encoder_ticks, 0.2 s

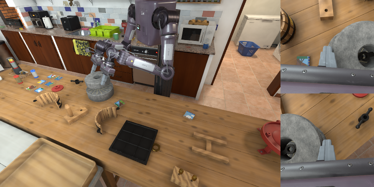R joints 15 11 -33 107 -16 -84 -137, 539 -41 150, 53 5 -85, 14 -99 3, 0. L joints 7 22 -27 117 -15 -90 -123, 508 151 151, 51 14 -85, 21 -98 -4, 0. Torso joints 848. Base. Camera 609 921 636, -35 -70 -62, -89 45 -1
2219,2174,1668,3261,1869,1089,491,0,2131,2295,1744,3380,1878,1021,649,0,848,0,0,2048

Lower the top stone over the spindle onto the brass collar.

2214,2168,1657,3262,1866,1116,493,0,2129,2296,1727,3384,1878,1052,659,0,849,0,0,2048
